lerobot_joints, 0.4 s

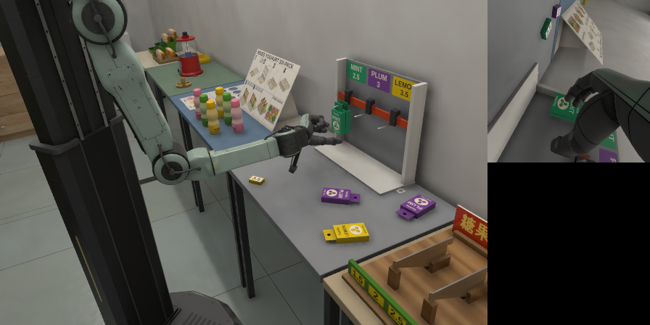R joints -42 6 88 -109 45 33, 447 530 128, 64 71 -31, -71 69 12, 75, tips 20 9 149, 31 103 150, 8 103 150, -13 48 79. Torso joints 720. Base. Camera 807 -652 715, -45 75 -48, 88 47 -10
{"j1.pos": -42.3, "j2.pos": 6.1, "j3.pos": 88.3, "j4.pos": -108.9, "j5.pos": 45.0, "j6.pos": 33.0, "grip.pos": 65, "thumb_x.pos": 19.7, "thumb_y.pos": 8.9, "thumb_z.pos": 149.2, "index_x.pos": 31.2, "index_y.pos": 102.9, "index_z.pos": 149.8, "middle_x.pos": 8.1, "middle_y.pos": 103.3, "middle_z.pos": 149.8, "ring_x.pos": -13.4, "ring_y.pos": 48.5, "ring_z.pos": 79.5, "t1.pos": 719.6, "forward.pos": 0.0, "left.pos": 0.0, "turn_left.pos": 0.0}

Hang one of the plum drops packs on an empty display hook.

{"j1.pos": -35.0, "j2.pos": 8.1, "j3.pos": 92.7, "j4.pos": -127.4, "j5.pos": 58.5, "j6.pos": 66.8, "grip.pos": 66, "thumb_x.pos": 19.7, "thumb_y.pos": 8.6, "thumb_z.pos": 149.1, "index_x.pos": 31.2, "index_y.pos": 103.1, "index_z.pos": 149.8, "middle_x.pos": 8.1, "middle_y.pos": 103.5, "middle_z.pos": 149.9, "ring_x.pos": -13.4, "ring_y.pos": 48.5, "ring_z.pos": 79.6, "t1.pos": 719.7, "forward.pos": -0.1, "left.pos": 0.0, "turn_left.pos": 0.0}
